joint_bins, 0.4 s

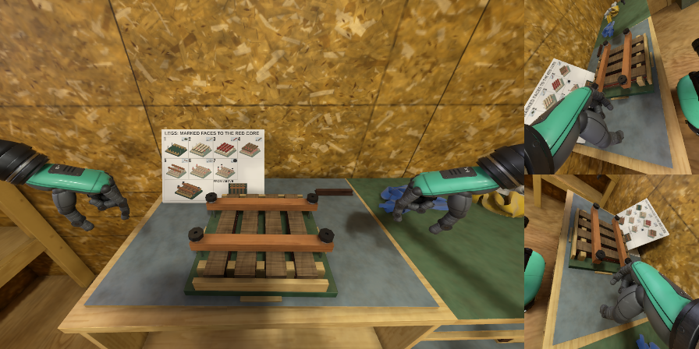R joints 91 94 -73 115 119 -72 -40, 396 -324 594, 0 1 -100, 50 86 1, 29, tips 15 16 124, 15 78 125, 6 44 74, -10 40 66, -21 39 59. L joints 50 94 -33 112 122 -72 -44, 403 332 595, 0 0 -100, -48 88 0, 30, tips 15 -16 125, 15 -78 126, 6 -44 74, -10 -40 66, -21 -39 60. Torso joints 273. Base. Head 0 26. Camera 134 0 870, 85 0 -52, 0 -100 0

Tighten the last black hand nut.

done
